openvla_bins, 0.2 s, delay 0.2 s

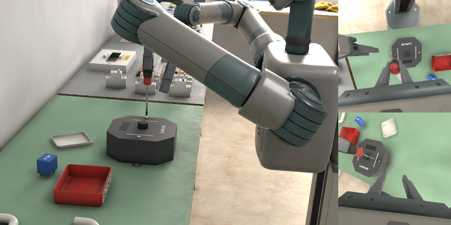R -16 -78 1764, -29 96 1, -11 -4 99, 58. L -63 -147 1616, -4 94 35, -5 34 -94, 28. Base. Camera 1512, 5 -94 -34

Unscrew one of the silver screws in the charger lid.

128 128 128 128 128 128 116 128 133 129 127 155 138 0 128 128 128
